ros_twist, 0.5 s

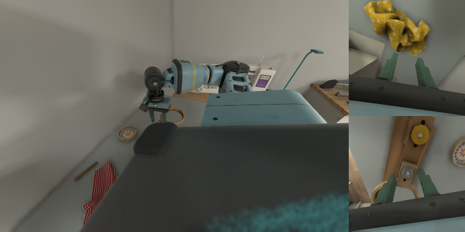R 322 -445 222, 1 -1 -100, 99 15 1, 46. L 391 267 217, 0 0 -100, 99 16 0, 38. Base. Head -70 40. Camera 112 -80 601, 26 -72 -65, -94 -34 0

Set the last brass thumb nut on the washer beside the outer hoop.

right_twist: {linear: {x: -0.044, y: -0.110, z: 0.089}, angular: {x: 0.00, y: 0.00, z: 0.00}}
right_gripper: {position: 0.046}
left_twist: {linear: {x: 0.000, y: 0.000, z: 0.000}, angular: {x: 0.00, y: 0.00, z: 0.00}}
left_gripper: {position: 0.038}
cmd_vel: {linear: {x: 0.000, y: 0.000}, angular: {z: 0.000}}
head: {pan: 0.00, tilt: 0.00}
